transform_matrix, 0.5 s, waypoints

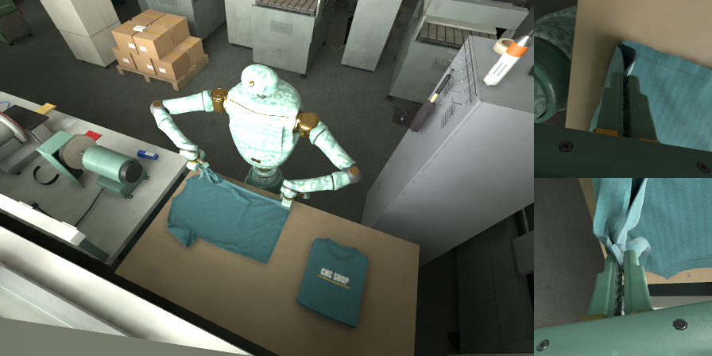R 323 -256 171, -24 0 -97, 97 0 -24, 4. L 309 264 102, -18 0 -98, 98 2 -18, 3. Base. Camera 992 391 1283, -55 -21 -81, -38 92 2
right matrix: 0.003 0.970 -0.244 0.323 1.000 -0.003 -0.002 -0.256 -0.003 -0.244 -0.970 0.171; gripper: 0.004
left matrix: -0.015 0.984 -0.178 0.309 1.000 0.015 0.001 0.264 0.003 -0.178 -0.984 0.102; gripper: 0.003
base: 0.000 0.000 0.000

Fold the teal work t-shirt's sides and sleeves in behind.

right matrix: 0.002 0.970 -0.244 0.333 1.000 -0.003 -0.003 -0.256 -0.003 -0.244 -0.970 0.171; gripper: 0.006
left matrix: -0.015 0.984 -0.178 0.319 1.000 0.015 0.001 0.264 0.004 -0.178 -0.984 0.101; gripper: 0.002
base: -0.009 0.000 0.000
